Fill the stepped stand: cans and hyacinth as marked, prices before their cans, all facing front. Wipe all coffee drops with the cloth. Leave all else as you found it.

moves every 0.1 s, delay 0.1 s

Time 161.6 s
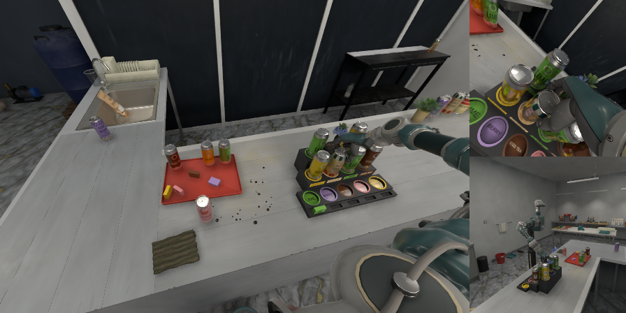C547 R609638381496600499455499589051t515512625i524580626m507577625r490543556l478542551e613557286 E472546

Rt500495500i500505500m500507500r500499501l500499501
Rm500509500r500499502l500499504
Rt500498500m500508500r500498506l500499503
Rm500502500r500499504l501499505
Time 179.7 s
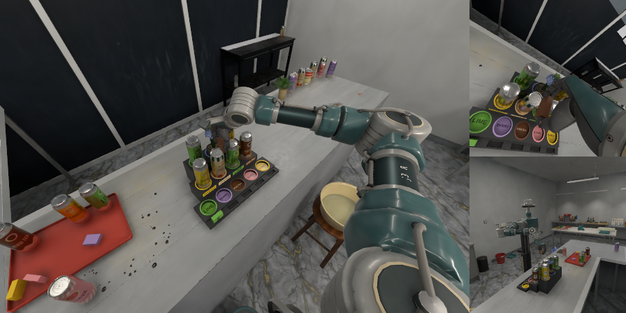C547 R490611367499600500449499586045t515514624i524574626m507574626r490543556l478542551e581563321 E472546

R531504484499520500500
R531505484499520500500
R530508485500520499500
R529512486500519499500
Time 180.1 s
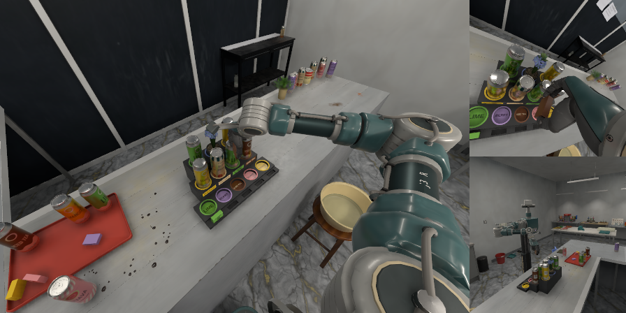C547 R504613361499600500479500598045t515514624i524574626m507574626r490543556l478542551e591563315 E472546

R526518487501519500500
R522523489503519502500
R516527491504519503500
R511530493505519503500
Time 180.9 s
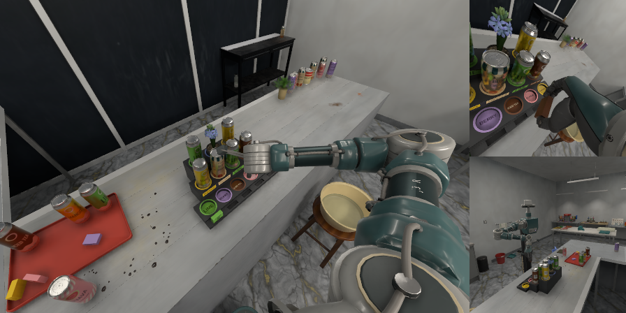C547 R515636357493599512532491594045t515514624i524574626m507574626r490543556l478542551e591571314 E472546

R500532497506519506500
R500533497505519506500
R500532498504518507500
R500533498504518507500
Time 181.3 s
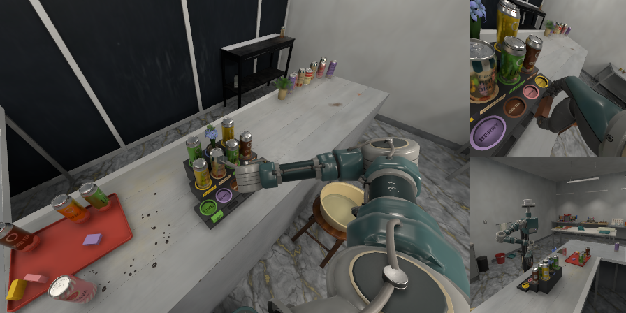C547 R516648357490597520554488584045t515514624i524574626m507574626r490543556l478542551e586577316 E472546

R500533497504517507500
R500532497504516507500e486519502
R500529498502511505500
R500524499501505502500
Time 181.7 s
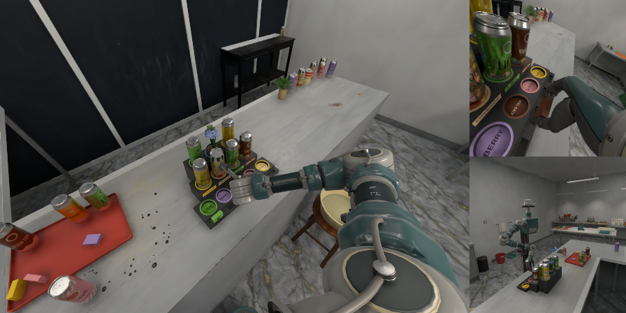C547 R516661356486595528573491568045t515514624i524574626m507574626r490543556l478542551e580586317 E472546

R500515498
R500506498
hold
hold
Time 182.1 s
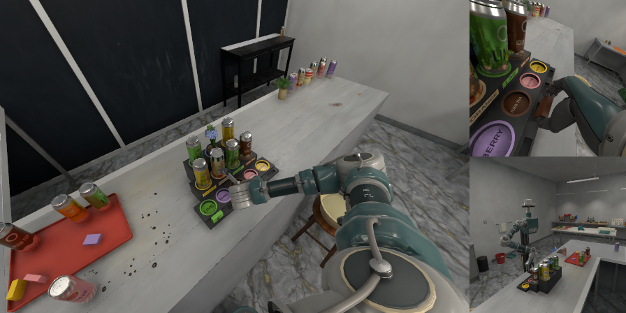C547 R516667356485595528574492567045t515514624i524574626m507574626r490543556l478542551e578589317 E472546

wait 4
R500499500
hold
hold
R499499498
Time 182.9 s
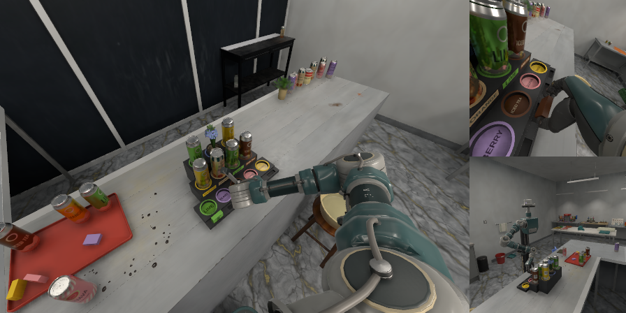C547 R516667357485595528574492567045t515514624i524574626m507574626r490543556l478542551e578589317 E472546

hold
R499503499501499500500
R498508500501498501500
R498509500
R499507499
R499503497500499500500
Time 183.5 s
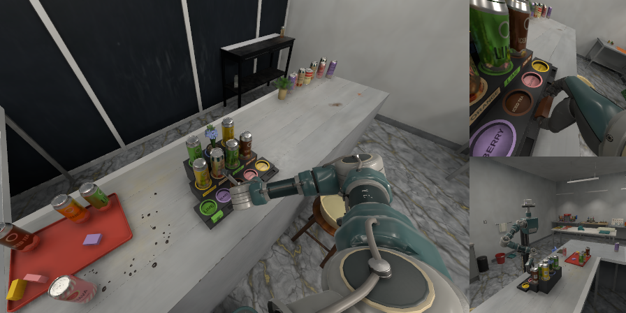C547 R515670357484594529573492568045t515514624i524574626m507574626r490543556l478542551e577591317 E472546

R498501496499499501500
R498500498496498503500
R500501500494498504500
R501500500492498501500
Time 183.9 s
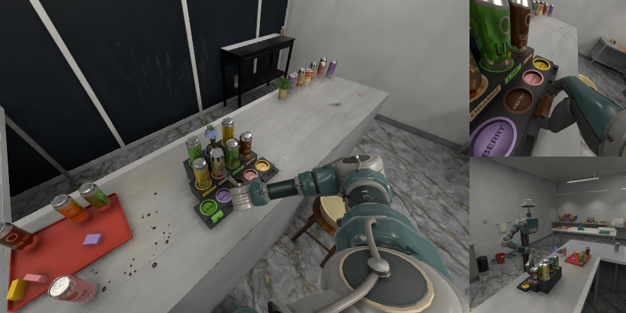C547 R515670357482595526572494569045t515514624i524575626m507574626r490543556l478542551e578590316 E472546

R500499500491499496500
R498499502490500492500e489496509
R497500503489500490500
R496500503489500490500
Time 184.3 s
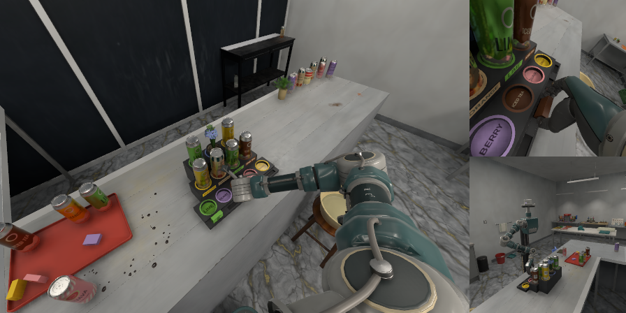C547 R515671357487598512571500570045t516514624i524574626m507574626r490543556l478542551e575588319 E472546

R496500503489500490500
R497501502493500493500
R498502501
R499502500
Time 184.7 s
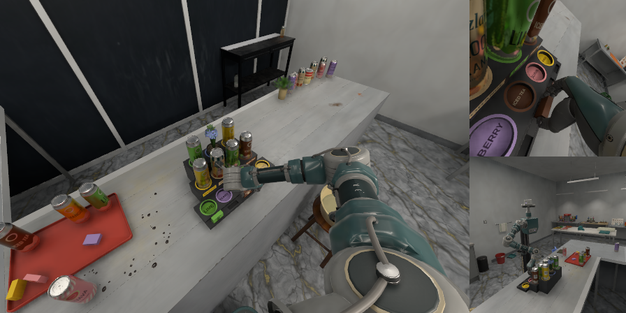C547 R514672358499600500571501571045t516514624i524574626m507574626r490543556l478542551e570589321 E472546

R500501500
hold
R499500499
hold
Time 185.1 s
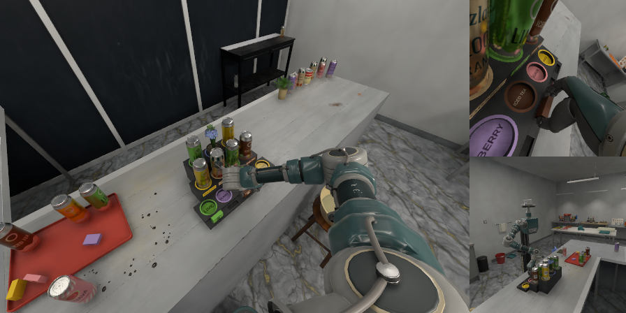C547 R514672359499600500571501571045t516514624i524574626m507574626r490543556l478542551e570589321 E472546

hold
Rt501513499i499493499m499493498
Rt500505499i499497499m500497499
Rt500499500i500501500m500501500
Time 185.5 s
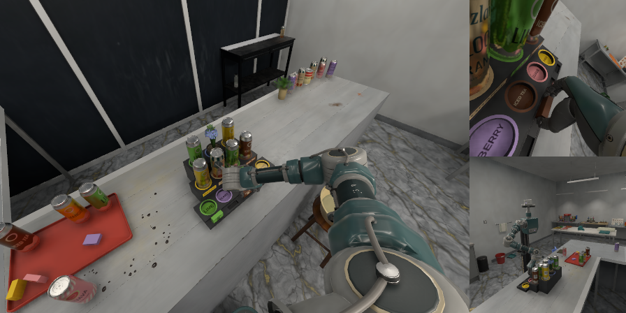C547 R514672359499600500571501571045t515514625i524574626m507574625r490543556l478542551e569589321 E472546

hold
Rt500499500i500502500m500502500
Rt500498500i500503500m500502500
Rt500496500i500504500m500504500
Rt500497500i500504500m500505500r500499501l500500501
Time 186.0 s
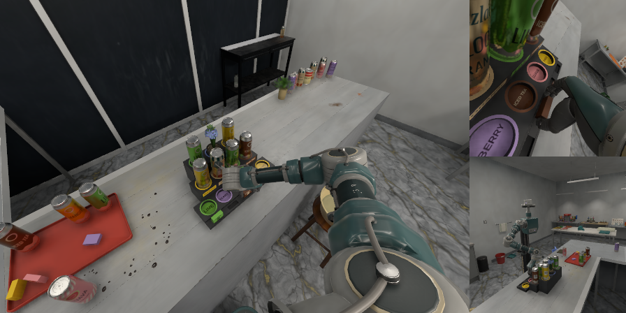C547 R514672359499600500571501571051t515511624i524578626m507577626r490543556l478542551e570589321 E472546

Rt500501500i500503500r500498504l501498503
Rt500503500r500499503l501497504
R500498499t500501500i500503500m500502500r500499506l500499502
R500489499t500499500m499502500r500499505l500499505
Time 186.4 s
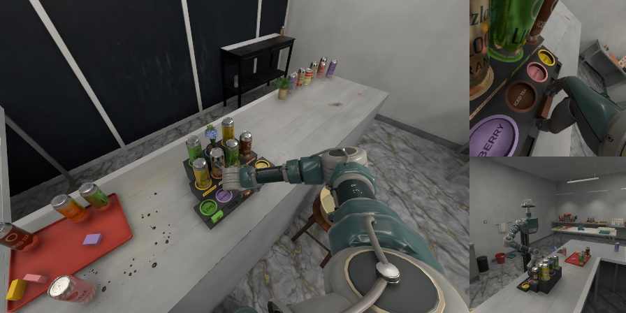C547 R514672359499600500571501571055t515511624i524581626m507582626r490541559l479539554e570589321 E472546

R499476498t500499500r500500504
R499461498t500497500i500503500m500503500r500500502
R499451498r500500502e510478503
R499445499l500500501e510475503
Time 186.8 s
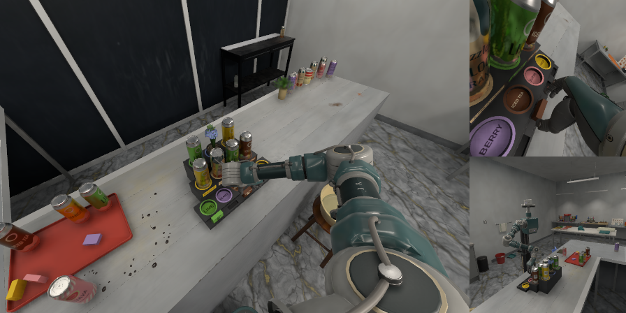C547 R514661359499600501571501571060t515509624i524585626m506584626r490541564l479539559e573583322 E472546

R499443499e510476502
R498442498e507479502
R496441499e504480503
R486446499500496499500e496483506
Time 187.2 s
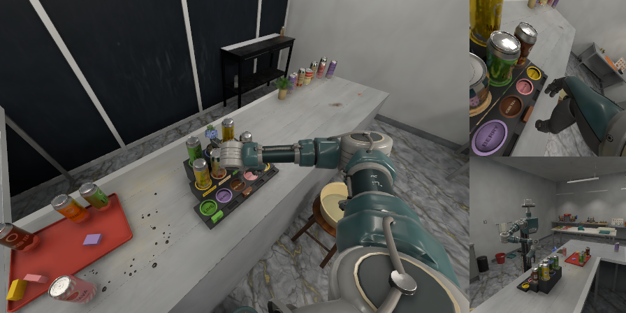C547 R514638359499600501571500571063t515508624i524586626m507585626r490541566l478539560e576574323 E472546

R473452500500491499500e486486510
R458467500500488500500e473492514
R447482500500488500500e463499516
R442493500500488500500e456501516
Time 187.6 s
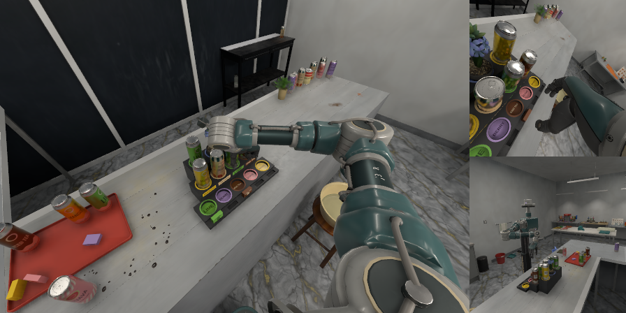C547 R501621359499600501561500579063t515508624i524586626m507586626r490541566l478539560e565571328 E472546

R441498500500487500500
R441500500500487500500
R442501500500487500500
R442501500500487500500
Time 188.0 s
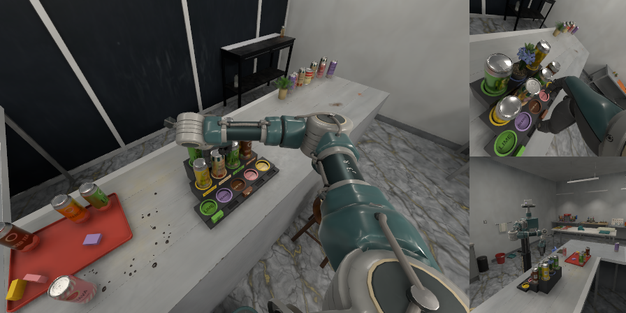C547 R478620359500600500546500589063t515508624i524586626m507585626r490541566l478539560e547572332 E472546

R442501500500487500500e454498503
R441501500501488500500e454497500
R442500501501488501500e454497498
R443505500500487500500e455500495
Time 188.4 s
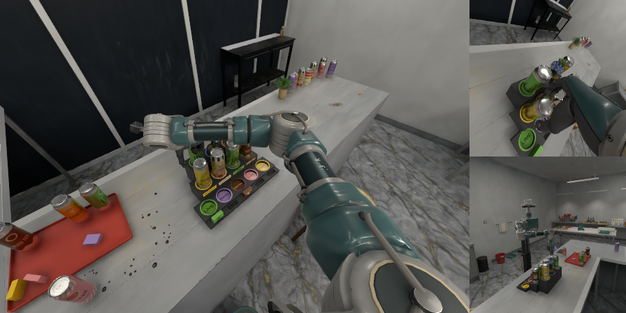C547 R454621360500600500530500595063t515508624i524586626m507586626r490541566l478539560e527571332 E472546

R445511500500487500500e456504492
R452523500501489501500e462510490
R463538500501491501500e470516489
R478546500501494500500
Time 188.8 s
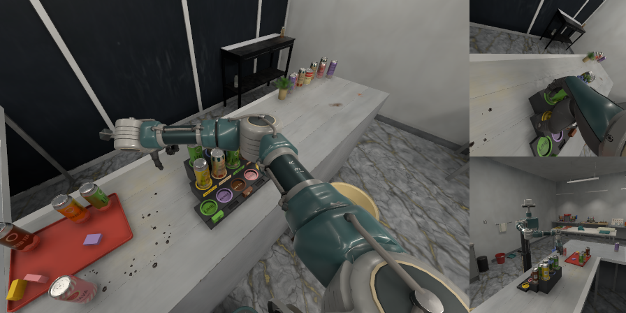C547 R433627360500600500514500599063t515508624i524586626m507586626r490541566l478539560e512574328 E472546

R491547499
R499540499
R501530499500500501500
R500517499
